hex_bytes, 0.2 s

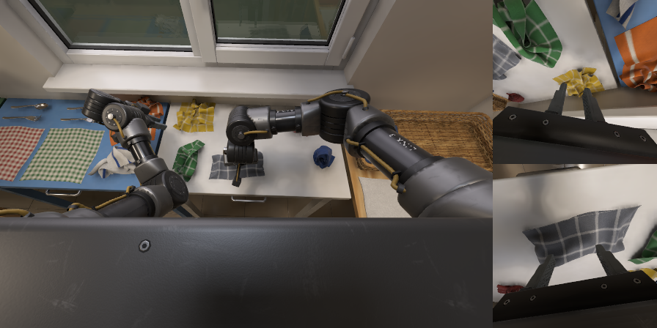R -22 681 339, -3 95 31, -100 0 -9, 77. L -322 606 460, 38 85 36, -70 1 71, 31. Base. Head 0 64. Camera 1539, 0 90 43, 100 0 0

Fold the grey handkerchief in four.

8088808338158008294D181084480C8137FB833B81800800800800800
